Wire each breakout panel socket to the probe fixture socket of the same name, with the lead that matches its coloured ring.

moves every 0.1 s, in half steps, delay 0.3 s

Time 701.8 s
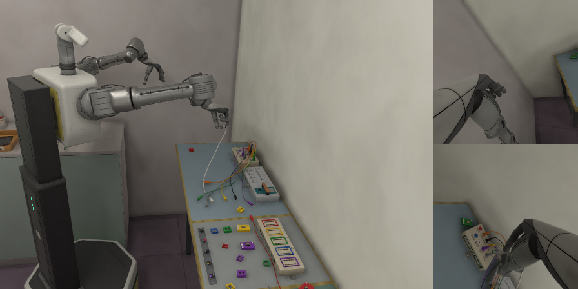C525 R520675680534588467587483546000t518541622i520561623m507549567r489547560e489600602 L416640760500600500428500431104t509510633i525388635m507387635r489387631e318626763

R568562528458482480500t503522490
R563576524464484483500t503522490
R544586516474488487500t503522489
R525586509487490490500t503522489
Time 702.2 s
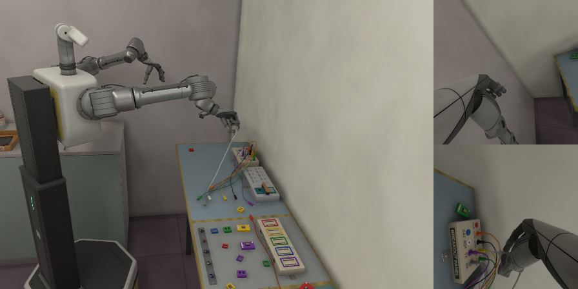C525 R536683686551566445578490561000t518541622i520561623m507549567r489547560e485606619 L415640760500600500428500431104t509510633i525388635m507387635r489387631e318626763

R510568500496494495500t503522489
R502546496t503522490
R498530497t503522490
R498518497t502517493i502484492r500500499
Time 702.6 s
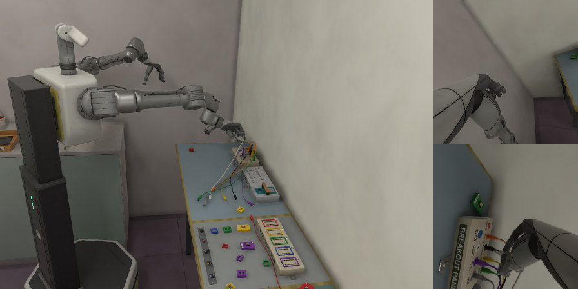C525 R546700689560551438573496568000t518541622i520561623m507549567r489547560e478621633 L416640760500600500428500431104t509510633i525388635m507387635r489387631e318626763

Rt502511496i501490495m500500499
R498504497t502509496i499491495
Rt502509496
Rm500500501
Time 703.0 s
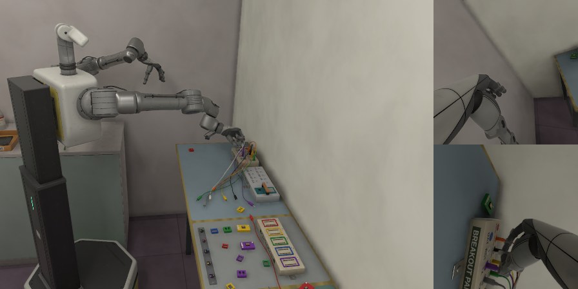C525 R546705689560551439573495568000t518541622i524560623m507549567r489547560e477627634 L415640760500600500428500431104t509510633i525388635m507387635r489387631e318626763

hold
hold
R499502496
R499506496
R499508496e490512516
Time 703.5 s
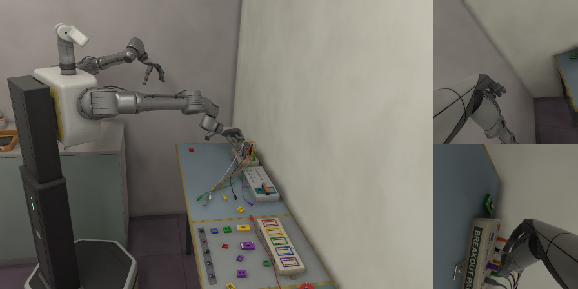C525 R546706689560552439573495568000t518540622i520561623m507549567r489547559e477627634 L415640760500600500428500431104t509510633i525388635m507387635r489387631e318626763

R499508496e488508517
R499506498e488508514
R498506497500500500500
hold
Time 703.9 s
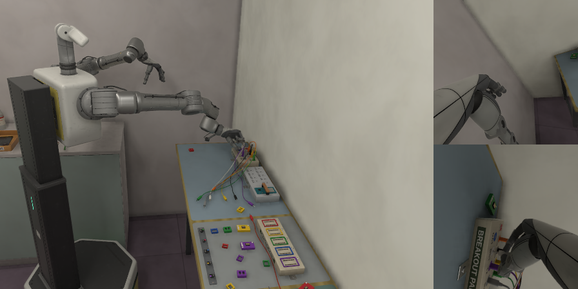C525 R546708689560551439573495568000t518540622i520561623m507549568r489547559e476628635 L416640760500600500428500431104t509510633i525388635m507387635r489387631e318626763

hold
Rt503512496i502489495r500500501
Rt503515494i502487493
Rt503518492i502484491
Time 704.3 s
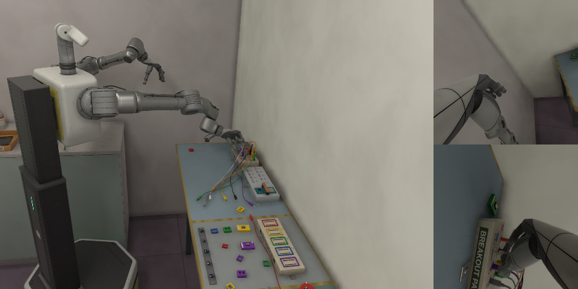C525 R546709689560551439573495568000t518540622i520561623m507549568r489547559e475628636 L415640760500600500428500431104t509510633i525388635m507387635r489387631e318626763

R501506494502500499500t504520491i503481489
R501512494t504522490i503479487
R501516492503500498500t504521490
R502514493505500496500
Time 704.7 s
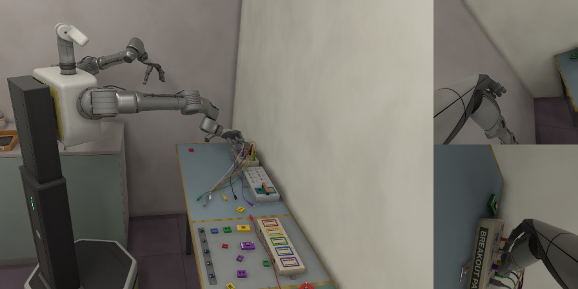C525 R546709689561551439573495568000t518541621i522561623m507549568r489547560e475628636 L415640760500600500428500431104t509510633i525388635m507387635r489387631e318626763

R502518493i504480488
R502524496502500499500
R503516495
hold
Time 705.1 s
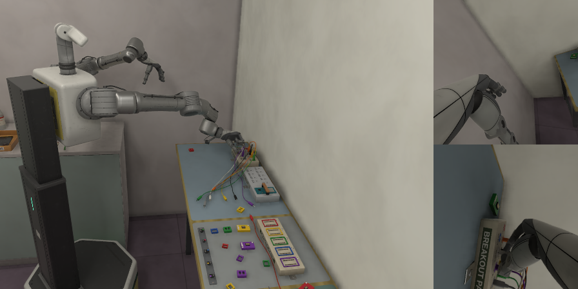C525 R546712689562551441573492568000t518541621i519561623m507549568r489547560e474631637 L415640760500600500428500431104t509510633i525388635m507387635r489387631e318626763

R505512493
hold
hold
R503514495
R502516496
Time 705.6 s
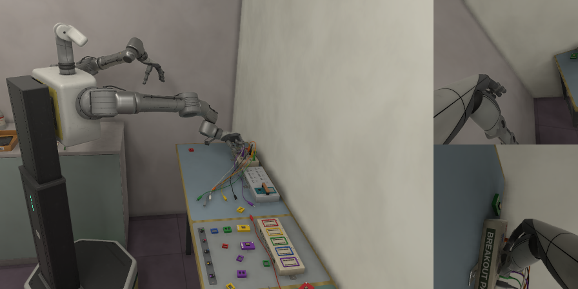C525 R546712689562551441573491568000t518541621i520561622m507549568r489547560e474632637 L415640760500600500428500431104t509510633i525388635m507387635r489387631e318626763

hold
R502510496498500501500
R500502497497500502500
R497494500494500505500
R497490500
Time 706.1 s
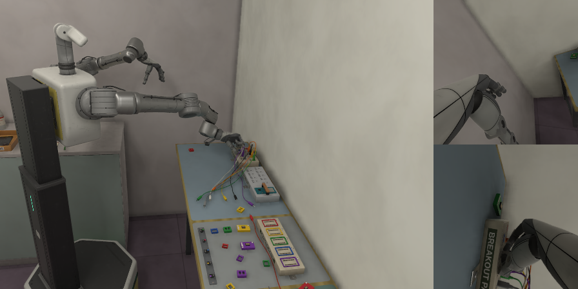C525 R546713688562551441573491568000t518541621i520560622m507549568r489547560e474632637 L415640760500600500428500431104t509510633i525388635m507387635r489387631e318626763

R497490500
R497490500500500500500
hold
hold
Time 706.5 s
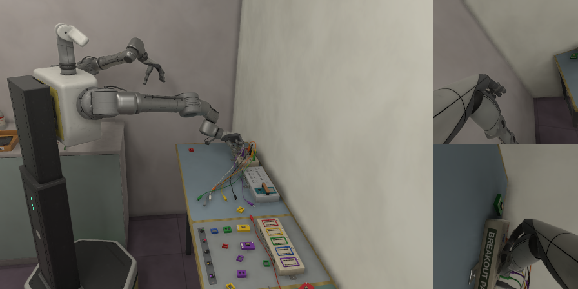C525 R546713689561551439573495568000t518541621i520561623m507549568r489547560e474631637 L416640760500600500428500431104t509510633i525388635m507387635r489387631e318626763

hold
R497494500t502511496i501489495
R497498500t500501500i500499500
Rt500499500i500501500
R496492498
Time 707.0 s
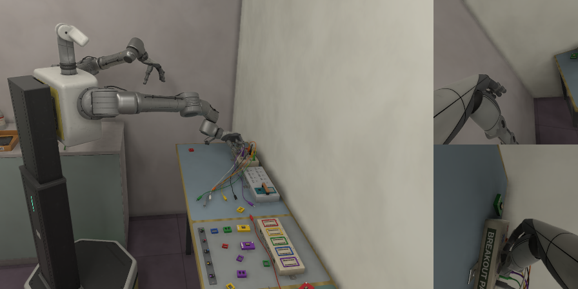C525 R546713689561551439573495568000t518541622i520561623m507549568r489547560e474631637 L416640760500600500428500431104t509510633i525388635m507387635r489387631e318626763

R485468510t500500499i500501499
R472442522501500502500t500500499
R461422534505500506500t500498500i500503500m500500501
R454412542510500513500t500497500m500499505r500498505
